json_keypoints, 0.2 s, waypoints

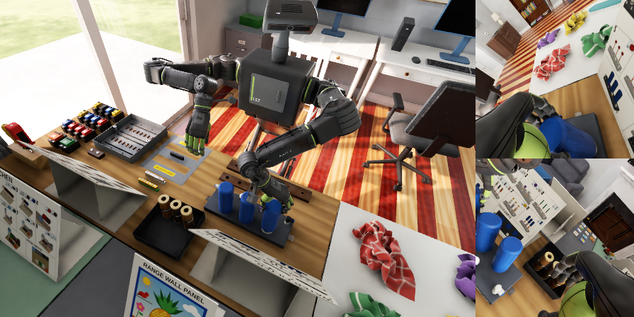R 428 -118 268, 0 0 -100, 97 26 0, 53, tips 15 13 124, 21 81 125, 4 80 125, -12 81 122, -28 83 109. L 496 208 180, 0 -1 -100, 35 -94 1, 51, tips 14 -14 124, 21 -79 125, 3 -81 125, -12 -74 122, -28 -76 109. Base. Camera 966 264 891, -63 -28 -72, -45 89 5
{"right": {"points": [428.0, -117.0, 387.8, 393.2, -127.1, 267.8, 463.5, -108.1, 267.9], "thumb": [15.4, 12.7, 124.4], "index": [21.3, 80.5, 125.1], "middle": [3.8, 80.5, 124.9], "ring": [-12.3, 80.9, 121.9], "little": [-27.8, 82.7, 108.9]}, "left": {"points": [496.5, 208.5, 299.7, 508.6, 174.5, 179.9, 483.8, 240.8, 179.5], "thumb": [13.6, -14.1, 124.3], "index": [21.1, -79.0, 125.3], "middle": [3.3, -80.7, 125.2], "ring": [-12.4, -74.1, 121.7], "little": [-27.9, -75.8, 109.3]}, "base": [0.0, 0.0, 0.000]}

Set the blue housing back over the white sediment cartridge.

{"right": {"points": [427.9, -116.9, 387.8, 393.4, -127.0, 267.6, 463.7, -107.8, 267.9], "thumb": [15.5, 12.8, 124.4], "middle": [3.8, 81.1, 124.8], "ring": [-12.3, 81.1, 121.9], "little": [-27.9, 82.4, 108.9]}, "left": {"points": [496.8, 209.1, 290.7, 506.4, 181.8, 170.9, 486.8, 234.3, 170.4], "thumb": [15.8, -53.1, 113.4], "index": [20.1, -57.3, 120.4], "middle": [4.6, -66.7, 121.3], "ring": [-11.8, -70.1, 121.1], "little": [-27.8, -76.1, 109.3]}}
